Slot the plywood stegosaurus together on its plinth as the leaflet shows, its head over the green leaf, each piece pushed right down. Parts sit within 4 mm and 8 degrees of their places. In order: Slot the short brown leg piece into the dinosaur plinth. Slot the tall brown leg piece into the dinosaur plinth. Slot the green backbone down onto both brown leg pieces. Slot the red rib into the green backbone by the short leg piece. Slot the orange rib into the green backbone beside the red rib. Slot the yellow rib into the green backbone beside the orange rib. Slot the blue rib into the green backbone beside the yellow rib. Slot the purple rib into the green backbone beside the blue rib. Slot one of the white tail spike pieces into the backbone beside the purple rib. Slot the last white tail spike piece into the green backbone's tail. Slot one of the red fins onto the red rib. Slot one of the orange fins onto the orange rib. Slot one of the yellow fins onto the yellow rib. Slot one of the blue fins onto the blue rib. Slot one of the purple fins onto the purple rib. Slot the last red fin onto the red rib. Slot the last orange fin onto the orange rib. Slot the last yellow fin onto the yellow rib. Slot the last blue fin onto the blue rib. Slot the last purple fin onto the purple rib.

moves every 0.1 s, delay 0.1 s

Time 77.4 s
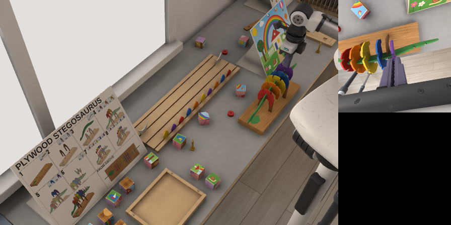C549 R609765535499600500563501578003e680725481

R500505500
R500506500
R500506500
R500506500
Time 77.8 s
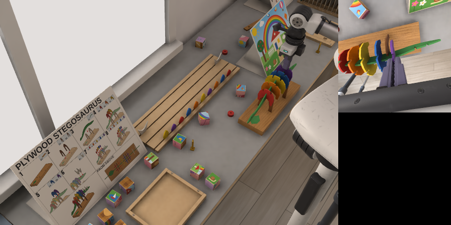C549 R609767535499600500563501578003e680726481

R500506500
R500506500
R500504499
R500502499
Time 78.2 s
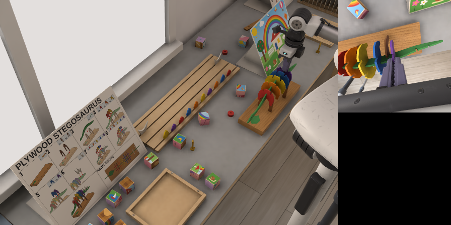C549 R609770535499600500563501578003e681728481

hold
hold
hold
R500500500500500500515
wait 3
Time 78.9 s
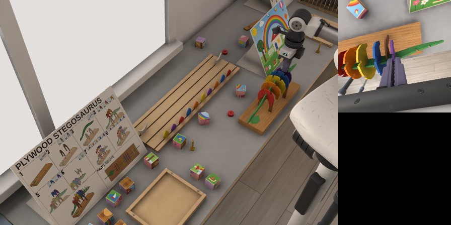C549 R609770535499600500563501578005e681728481

hold
hold
R500496500
R500485500e498490499
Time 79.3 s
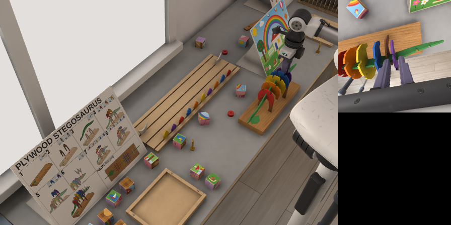C549 R609769535499600500563501578018e681728481

R492480505500505500500e492483505
R473486515500517500500e479481521
R457497525500528500500e467483534
R451509530500532500500e461487537
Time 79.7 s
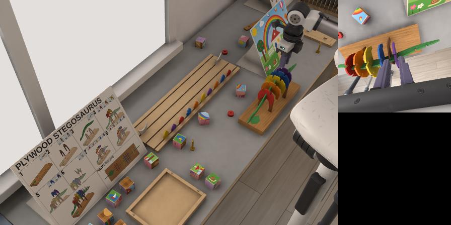C549 R602763539499600500575501566018e672720489

R452516532500533500500e459492536
R454519533500533500500e458498535
R456520535501532500500e457502533
R458521538501532500500e455504530
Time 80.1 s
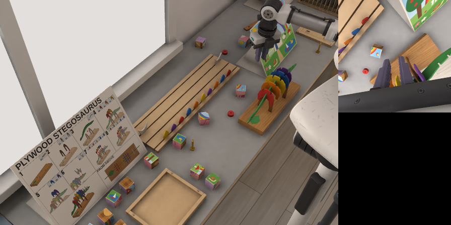C549 R582770553499600500597501524018e654719504

R459522540501533500500e453507528
R461523541500533500500e451510526
R462524543500533500500e448514524
R464526546501532500500e446518521
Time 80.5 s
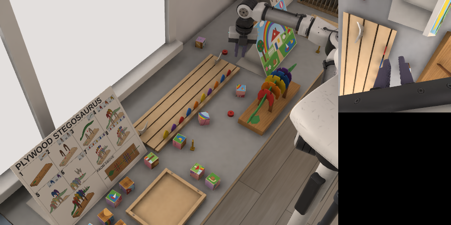C549 R564779570500600499597500476018e633723515

R468526543501530500500e447520517
R476522535501524500500
R485517525501517500500
R493509513
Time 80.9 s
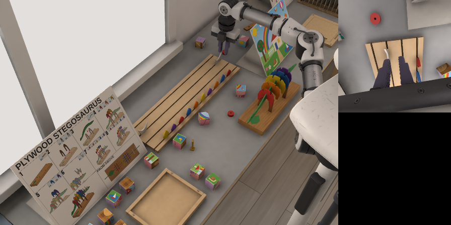C549 R552789586500600500581500441018e614730521

R499503504501502500500
hold
hold
R500519500
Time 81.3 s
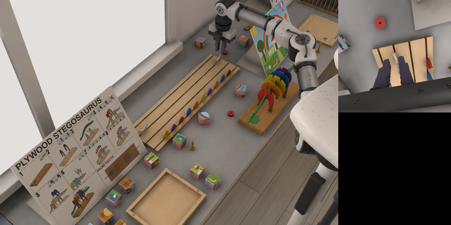C549 R551790588500600500578500437018e613731521

R500535500
R500532500e502513501
R500516499
hold
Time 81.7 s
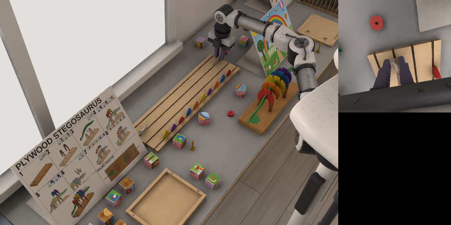C549 R551801588500600500578500437018e613736522

hold
hold
R500500500500500500482
hold
hold
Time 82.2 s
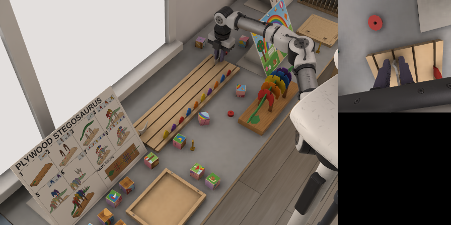C549 R551801588500600501578501438018e614736522

hold
hold
hold
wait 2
R500489500
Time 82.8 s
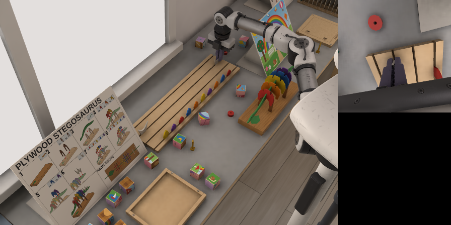C549 R551801588500600501578501437003e614736522

R502479497500498500500
R510472483500490500500
R519472467500480500500e542477490
R527472460499474500500e549477486
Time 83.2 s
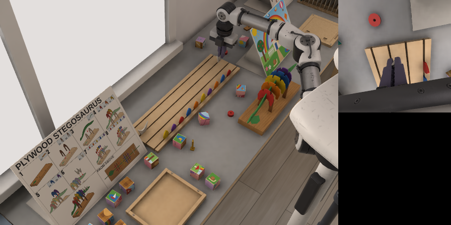C549 R555791581500600501586501450003e623729520

R531474460499472500500e548479483
R535477464499471500500e547484481
R537478468499470500500e545488479
R540479472499470500500e542491478
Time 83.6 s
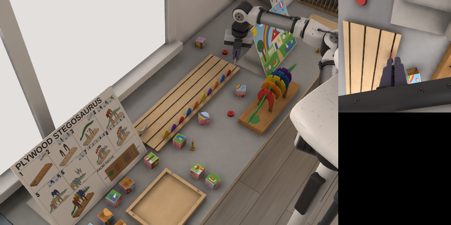C549 R569781565499600501599501489003e643722511

R542481475499471499500e540493476
R544482479499471500500e538495475
R545482481499470500500
R547483484500470500500
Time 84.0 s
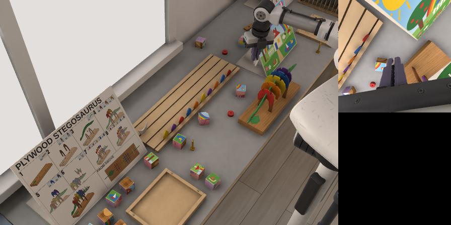C549 R588773556499600500595500532003e660720500

R547484485500471499500
R548486487500471499500e531503471
R546490488499472500500e528504472
R537502490499478500500
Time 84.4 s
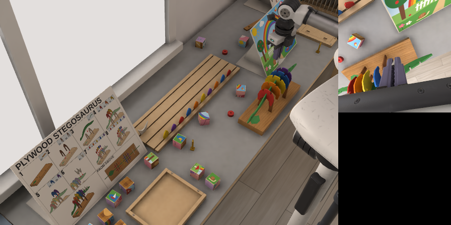C549 R608767550500600500573500568003e673722488

R524512493500485500500
R512511497500492499500
R504504499
R500501500500500500500
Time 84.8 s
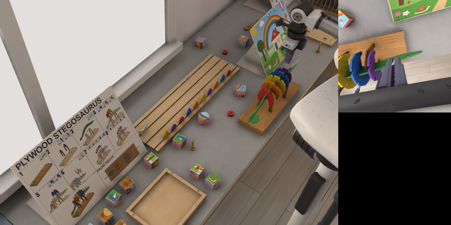C549 R615770548500600500562500578003e678725484

hold
hold
R500502500
R500505500500501499500
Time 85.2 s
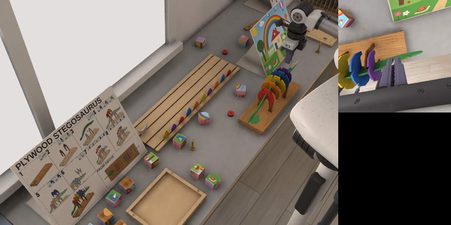C549 R615771548500600500562500578003e678725484

R500506500
R500506500
R500506500
R500506500
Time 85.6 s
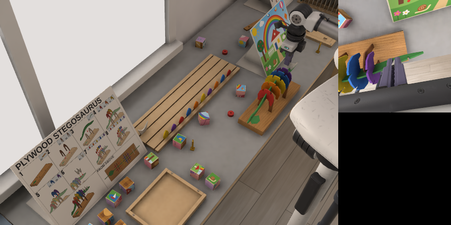C549 R615773548501600500563499578003e678726485

R500506500
R500505500
R500505500
R500506500
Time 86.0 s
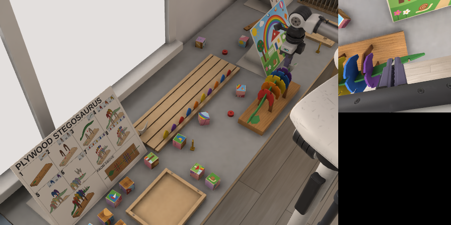C549 R615776548501600500563499578003e678728485

R500506500e501501499
R500506500e501501499
R500506500e501501499
hold
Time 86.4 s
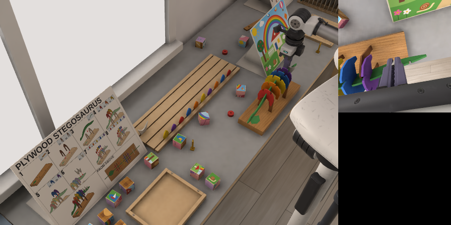C549 R615779548501600500563499578003e678728485

R499502500
hold
R500500500
hold
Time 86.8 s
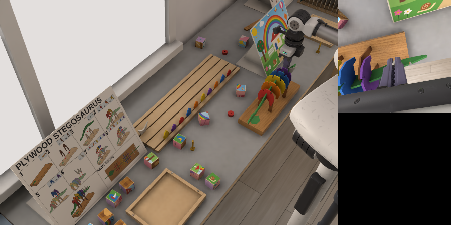C549 R615779548501600500563499578003e678729485

hold
hold
R500500500500500500515
hold
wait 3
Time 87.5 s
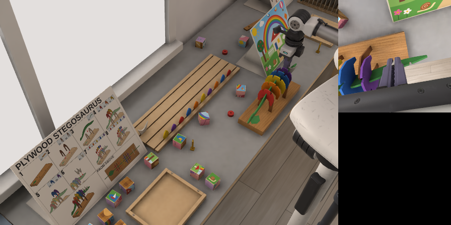C549 R615779548501600500563499578013e678728485

hold
R500497500
R500481500
R497463500500499500500
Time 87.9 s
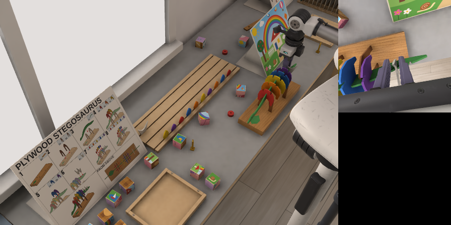C549 R615776548501600500563499578018e678727484

R485456494500495500500e491478503
R470461487501491501500e487478507
R455478481501487502500e485488513
R446494477501484502500e482496519
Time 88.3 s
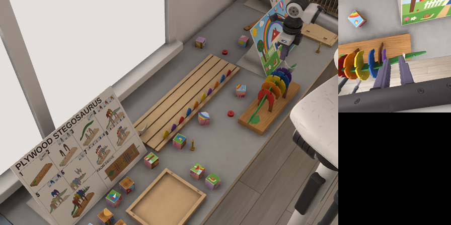C549 R603760543499600502553499585018e673720488

R442504475501482502500e479499522
R442508475501482502500e476501524
R443509475500482503500e473503526
R443510475500482503500e470505527
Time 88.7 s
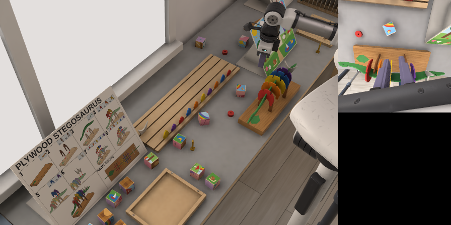C549 R578763533496600502529499596018e663720498

R443510475500482503500e466504527
R442510475500482503500e462503526
R443510475500483503500e458504525
R443511475500483503500e455505524
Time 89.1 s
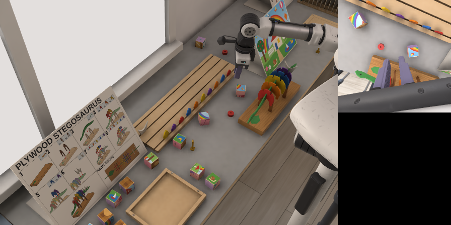C549 R553767522492600501503500600018e647721509

R443511475500482503500e452506522
R443511474499482503500e449506519
R443511475499483503500e448508516
R443511475499483503500e446509513
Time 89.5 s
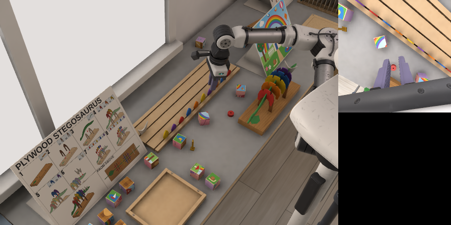C549 R529772511489599497477500597018e625724518

R443511475499482503500e444509509
R444512475499482503500e444509505
R444512475499483503500e444512502
R444512475499483502500e443512498
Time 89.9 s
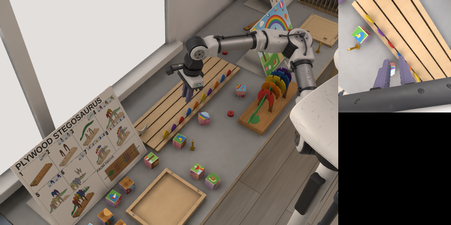C549 R504777501487599492452501588018e601728520

R443513475499483502500e442512493
R443514475499483503500e443513489
R444514475499482503500e444514485
R447515476499483502500e448514482
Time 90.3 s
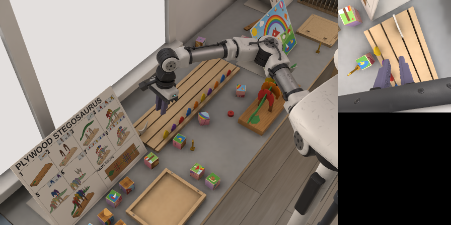C549 R480783490487598487431501572018e576733516

R459519482499488502500e460513484
R474521489499492502500
R489514497
R497505500
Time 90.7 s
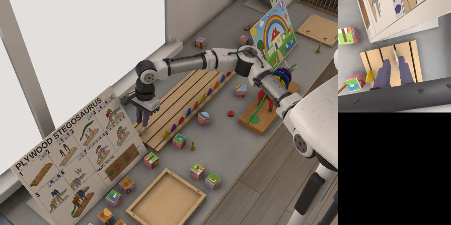C549 R467791484488598484422500562018e564738511

hold
hold
R498517497
R495533494
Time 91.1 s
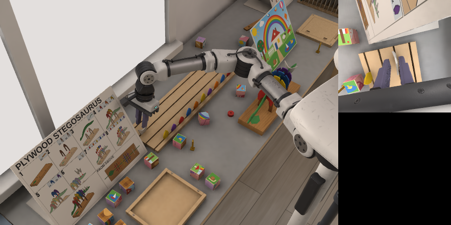C549 R467793484487598484422500563018e563740511

R496530494
R498515498
hold
R500501500
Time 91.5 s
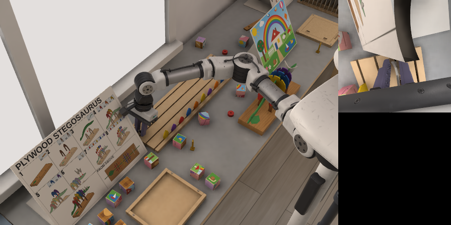C549 R466801482487598484422500563018e562745511

R500501500500500501482
hold
R500500501500500500500
hold
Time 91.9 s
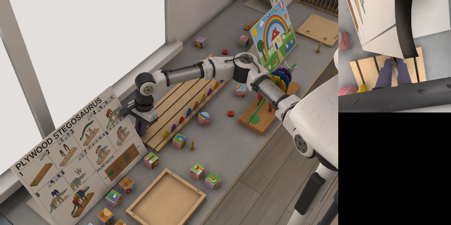C549 R466802482487598484422500563003e562745511

hold
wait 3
R501489502e503491501
R502476503e503485501
R502458503e503478500
